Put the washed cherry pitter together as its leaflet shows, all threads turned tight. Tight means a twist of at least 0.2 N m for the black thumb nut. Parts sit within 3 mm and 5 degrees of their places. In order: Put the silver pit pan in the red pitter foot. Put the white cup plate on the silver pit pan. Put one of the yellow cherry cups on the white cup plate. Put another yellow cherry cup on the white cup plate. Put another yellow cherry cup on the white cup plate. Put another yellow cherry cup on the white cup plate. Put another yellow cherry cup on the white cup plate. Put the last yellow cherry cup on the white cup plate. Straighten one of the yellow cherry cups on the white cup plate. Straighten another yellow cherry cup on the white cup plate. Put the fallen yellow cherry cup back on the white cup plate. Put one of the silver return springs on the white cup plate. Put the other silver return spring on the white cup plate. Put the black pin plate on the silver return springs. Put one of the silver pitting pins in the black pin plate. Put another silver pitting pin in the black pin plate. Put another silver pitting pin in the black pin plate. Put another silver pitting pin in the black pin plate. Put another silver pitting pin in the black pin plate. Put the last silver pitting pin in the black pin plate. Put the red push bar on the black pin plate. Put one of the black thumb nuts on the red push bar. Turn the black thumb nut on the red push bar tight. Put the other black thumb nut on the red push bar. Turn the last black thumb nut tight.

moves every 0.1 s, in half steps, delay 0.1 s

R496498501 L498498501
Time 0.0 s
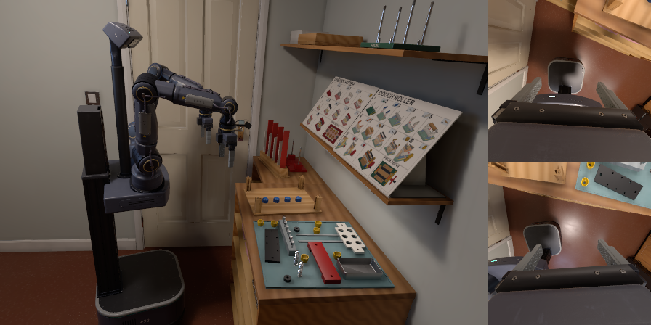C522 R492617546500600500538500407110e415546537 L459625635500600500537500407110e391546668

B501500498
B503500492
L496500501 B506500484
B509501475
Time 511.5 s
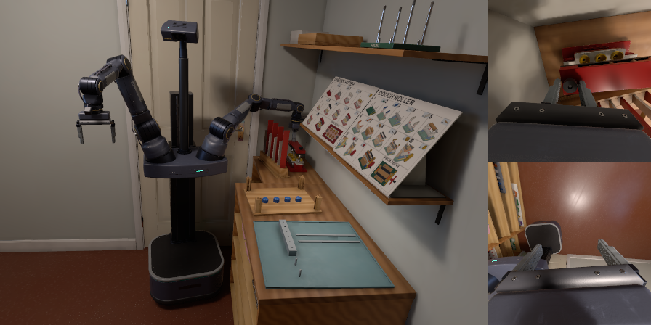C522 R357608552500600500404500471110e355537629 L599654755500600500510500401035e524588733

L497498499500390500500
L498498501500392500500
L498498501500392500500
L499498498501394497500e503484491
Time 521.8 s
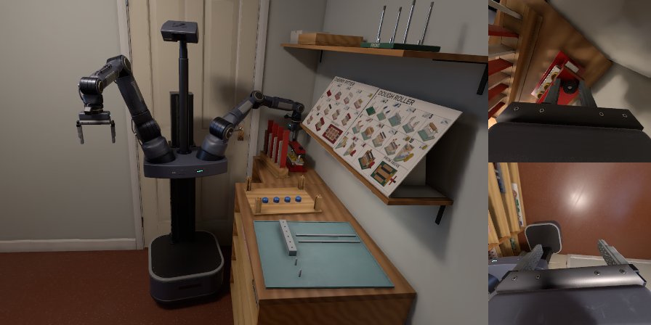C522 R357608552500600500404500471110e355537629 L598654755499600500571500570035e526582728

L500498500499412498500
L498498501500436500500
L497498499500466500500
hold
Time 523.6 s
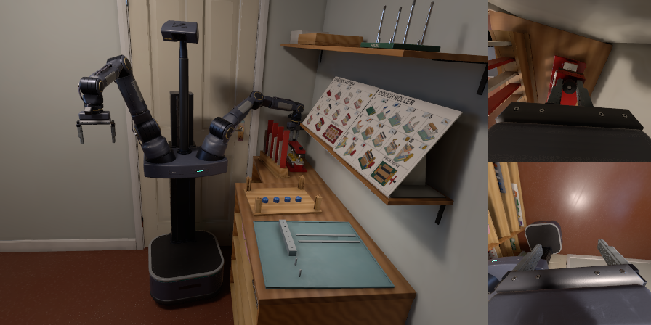C522 R357608552500600500404500471110e355537629 L599654755500600501600500509026e525584731

L497500499500608500500
L496500499501606502500
L496500499501608502500
L496500499501606502500
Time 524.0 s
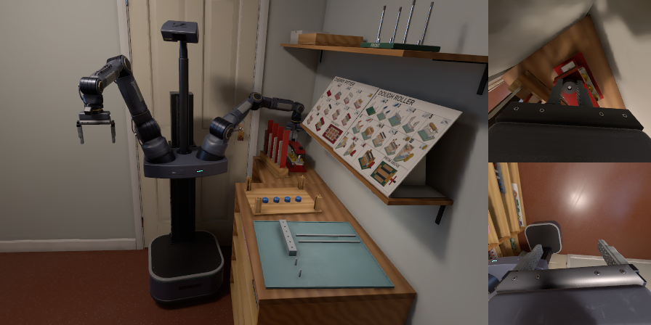C522 R357608552500600500404500471110e355537629 L599654755500600501577500436026e524587732

L496500499501606502500
L496500499501608502500
L496500499501606502500
L496500499501606502510
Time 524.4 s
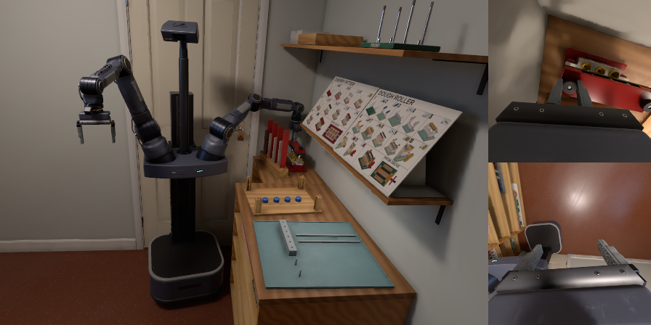C522 R357608552500600500404500471110e355537629 L599654755501600500510500401026e523589734

L496500499501588502509
L496500499501560502500
L496500499501512502500
L496500499500466500500
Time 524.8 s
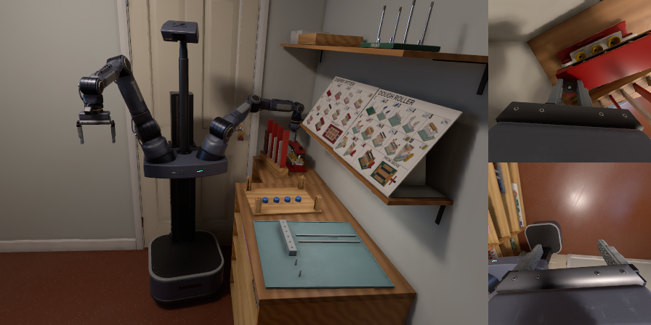C522 R357608552500600500404500471110e355537629 L599655755500600500457500410029e523590734

L497498499500428500500
L500498500500404500500
L500498500502394499500
L500498500502392499500
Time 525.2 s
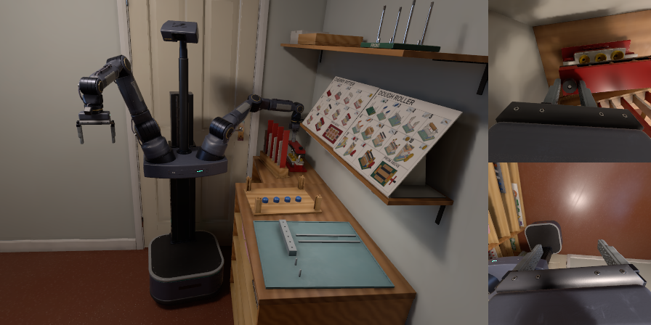C522 R357608552500600500404500471110e355537629 L599655755500600500511500401035e524588734

L497498499500394500500
L499498498499390498500
L500498500499390498500e504484488
L498498501500392500500
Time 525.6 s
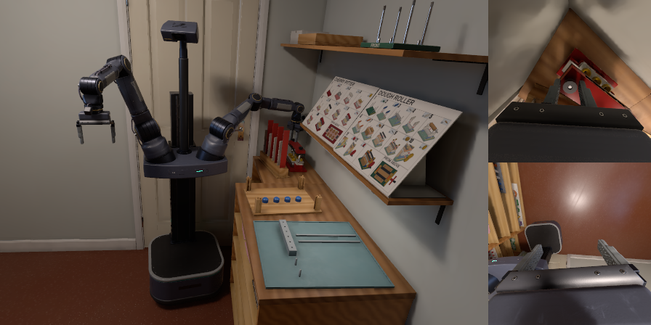C522 R357608552500600500404500471110e355537629 L599655755500600501578500437035e524586732

L497498499500394500500
L499498498499394498500
L499498498499394498500
L498498501500392500500
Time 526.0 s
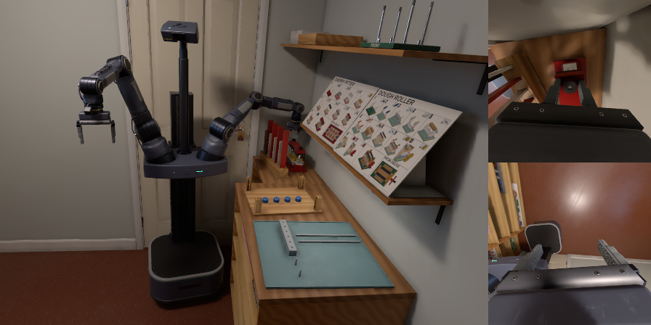C522 R357608552500600500404500471110e354537629 L599655755500600500600500500035e525584730

L498498501500392500500
L498498501500392500500
L499498498500394500500
L499498498502396499479
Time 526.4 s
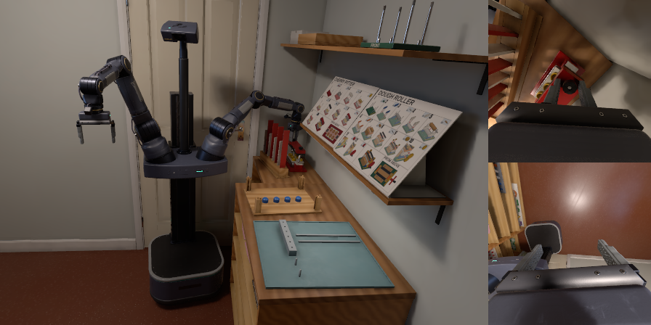C522 R357608552500600500404500471110e355537629 L598655755499600500564500577035e527582728

L497498499502414499500
L498498501499436498500
L498498501499466498500
L498498501500486500500
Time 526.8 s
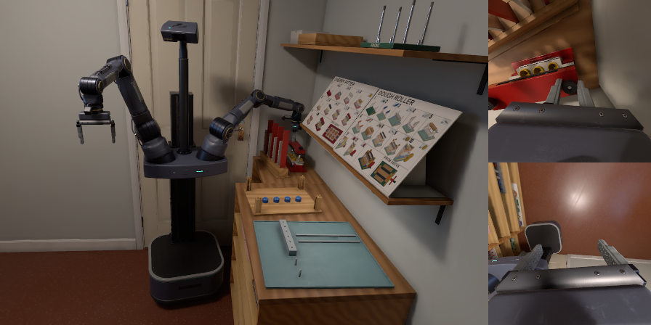C522 R357608552500600500404500471110e355537629 L599655755500600500513500599025e527581727

hold
hold
hold
hold
L498498501500522500500
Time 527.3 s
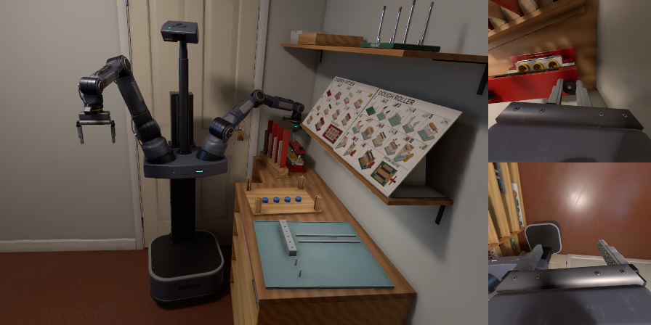C522 R357608552500600500404500471110e355537629 L599655755500600500510500599024e527581727

L498498501500548500500
L497498499500576500500
L497498499500596500500
L497498499500606500500
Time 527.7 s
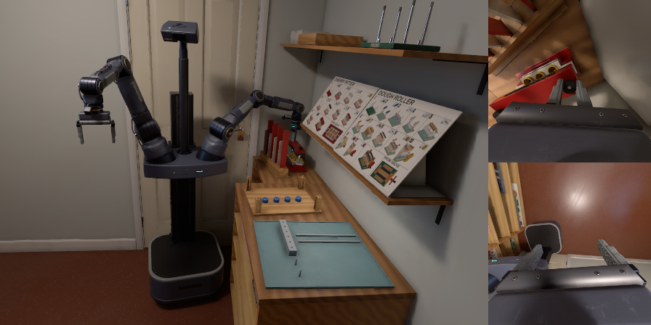C522 R357608552500600500404500471110e355537629 L599655755500600500556500583024e526582728

L497498499500608500500
L497498499500608500500
L497498499501608502500
L497498499501610502500
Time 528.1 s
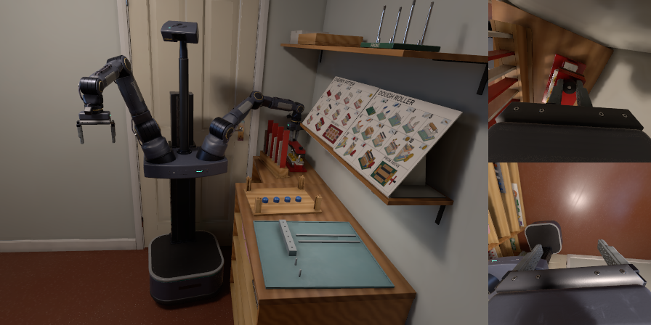C522 R357608552500600500404500471110e355537629 L599655755500600500598500519024e525584730

L497498499500608500500
L497498499500608500500
L496498499501608502500
L496498499501606502500
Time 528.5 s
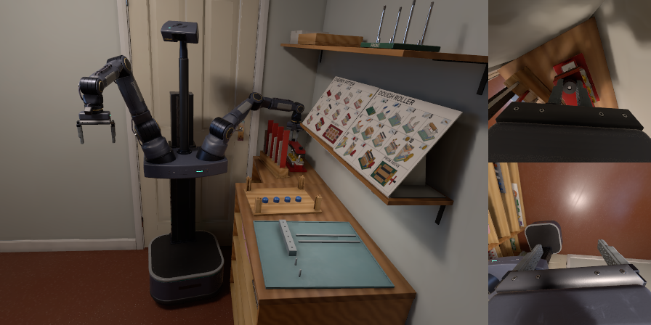C522 R357608552500600500404500471110e355537629 L599655755500600500588500452024e524586732

L496498499501608502500
L496498499501608502500
L496498499501610502500
L496498499501606502500
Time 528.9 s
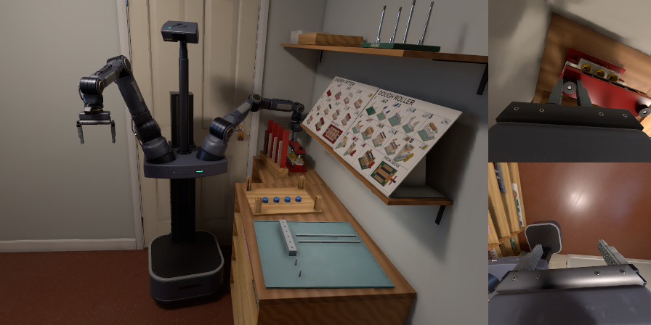C522 R357608552500600500404500471110e355537629 L599655755500600500529500404024e524588733

L496498499500602500500
L497498499500500500500
hold
hold
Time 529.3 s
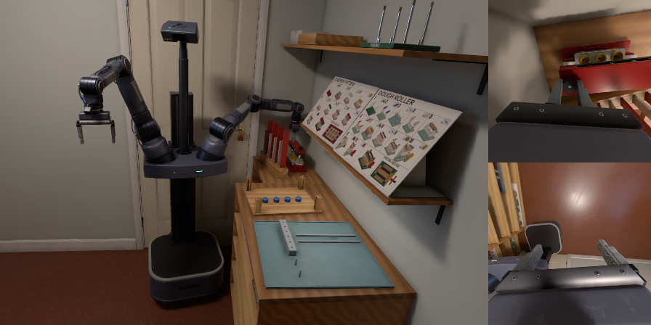C522 R357608552500600500404500471110e355537629 L599655755500600500502500400025e524589734

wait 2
L500498500500502500500
L500498500500510500500
L500498500500520500500
L500498500500518500500
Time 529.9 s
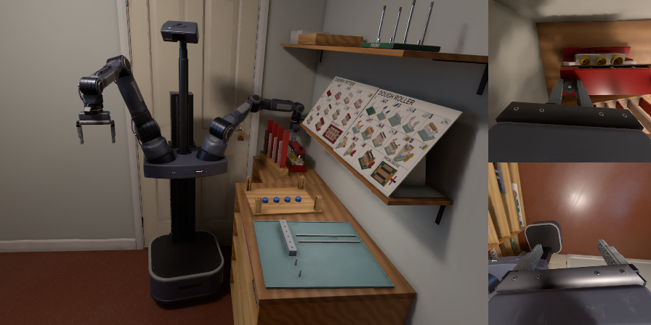C522 R357608552500600500404500471110e355537629 L599655755500600500498500400024e524590734

hold
hold
L497498499500504500510
hold
hold
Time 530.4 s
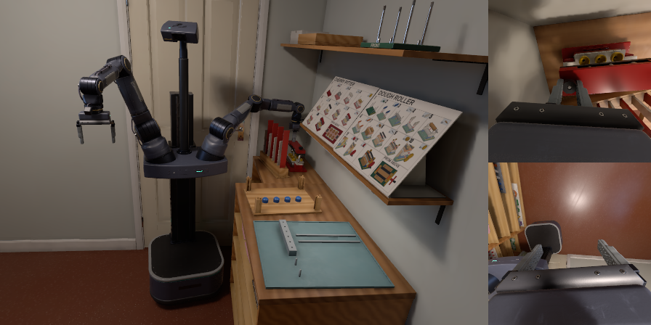C522 R357608552500600500404500471110e355537629 L599655755499600500493500400025e524590734

hold
hold
hold
L500496500
L500486500
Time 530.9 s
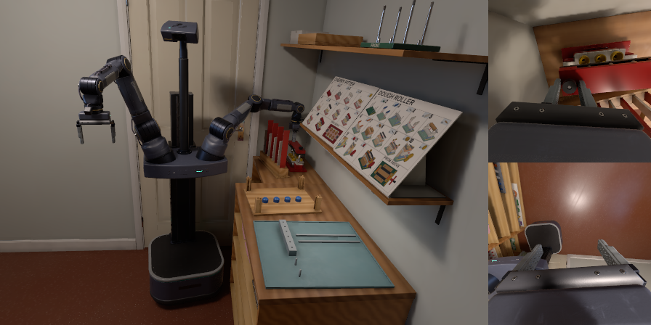C522 R357608552500600500404500471110e355537629 L599655755499600500491500400035e524590734

L497470499
L497442499
L498418501
L499406498
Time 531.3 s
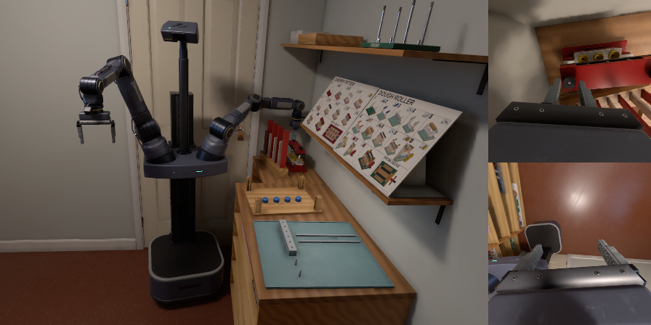C522 R357608552500600500404500471110e355537629 L599646755499600500491500400035e524585732

L499410498
L499432498
L497456499
L497480499
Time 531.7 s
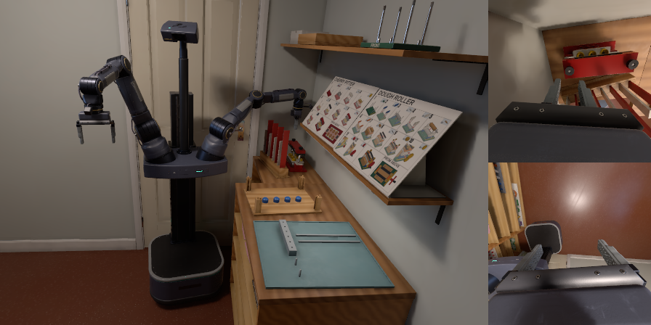C522 R357608552500600500404500471110e355537629 L599630755499600500491500400035e527581728

hold
hold
hold
L498498501
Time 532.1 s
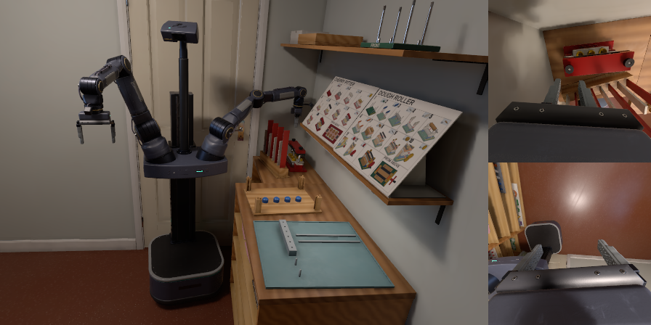C522 R357608552500600500404500471110e355537629 L599628755499600500491500400035e527581727

hold
hold
hold
hold
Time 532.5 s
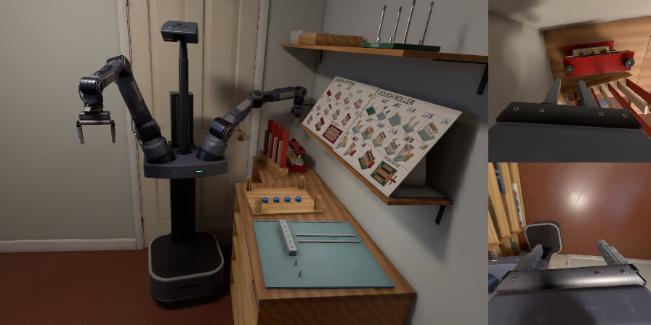C522 R357608552500600500404500471110e355537629 L599628755499600500491500400035e527581727

hold
hold
hold
hold
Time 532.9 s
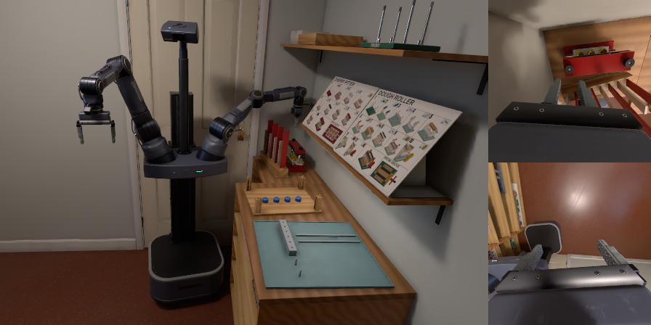C522 R357608552500600500404500471110e355537629 L599628755499600500491500400035e527581727

done
